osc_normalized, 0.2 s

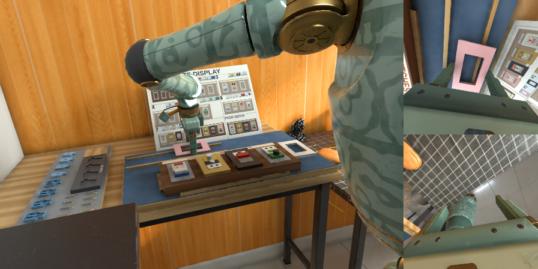R 465 -242 113, 0 0 -100, 0 -100 0, 110. L 440 522 42, 16 6 -98, 93 33 17, 71. Base. Camera -437 348 408, 93 14 -34, 12 -99 -8

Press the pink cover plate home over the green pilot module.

[0.000, 0.000, 0.000, 0.000, 0.000, 0.000, -1.00, -0.011, -0.015, 0.044, -0.009, 0.057, -0.021, -0.08, 0.000, 0.000, 0.000]
